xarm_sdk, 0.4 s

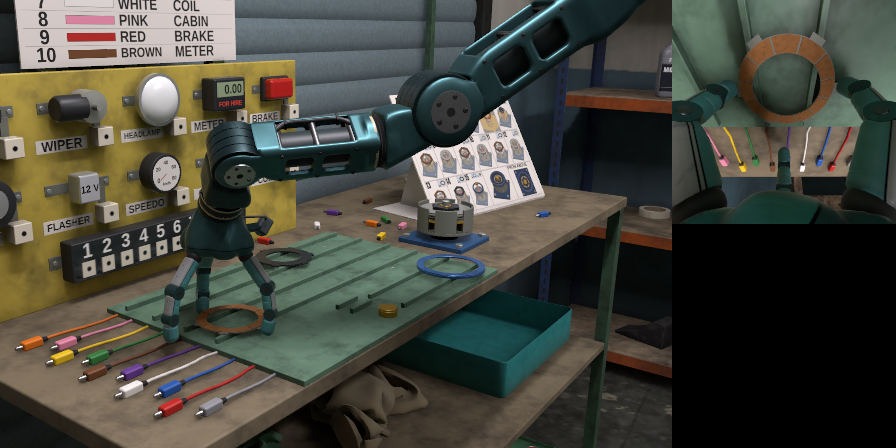R 481 404 26, 0 10 -99, -86 50 5, 125, tips 0 -67 152, 63 36 152, -64 37 153. Base. Camera -205 1055 414, 57 -78 -26, -80 -60 1
arm.set_servo_cartesian([480.9, 403.7, 26.4, 177.0, 4.9, -120.6])
arm.set_gripper_position(721)
arm.move_thumb(0.0, -66.5, 152.2)
arm.move_index(63.2, 36.5, 152.5)
arm.move_middle(-63.7, 36.8, 152.6)
base.move(0.0, 0.0, 0.0)

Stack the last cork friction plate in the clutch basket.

arm.set_servo_cartesian([480.8, 403.1, 35.5, 177.1, 5.0, -120.6])
arm.set_gripper_position(637)
arm.move_thumb(0.0, -61.2, 152.7)
arm.move_index(57.6, 32.7, 153.7)
arm.move_middle(-63.7, 37.3, 152.5)
